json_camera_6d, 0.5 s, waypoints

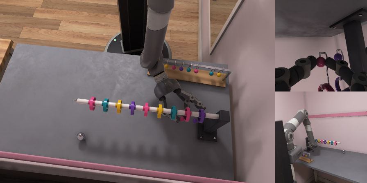R 188 105 899, 47 88 5, 88 -47 -2, 14, tips 0 -20 176, 30 94 176, 0 17 178, -30 94 176. Base. Camera 1784, 0 -38 -92
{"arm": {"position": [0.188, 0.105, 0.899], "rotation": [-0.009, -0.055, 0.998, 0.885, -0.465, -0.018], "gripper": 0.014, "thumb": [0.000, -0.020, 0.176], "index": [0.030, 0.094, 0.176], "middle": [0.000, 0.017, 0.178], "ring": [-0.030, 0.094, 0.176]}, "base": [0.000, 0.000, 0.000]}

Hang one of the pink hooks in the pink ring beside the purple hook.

{"arm": {"position": [0.179, 0.085, 0.898], "rotation": [-0.013, -0.057, 0.998, 0.881, -0.472, -0.015], "gripper": 0.025, "thumb": [0.000, -0.027, 0.176], "index": [0.030, 0.095, 0.176], "middle": [0.000, 0.023, 0.178], "ring": [-0.030, 0.094, 0.176]}, "base": [0.000, 0.000, 0.000]}
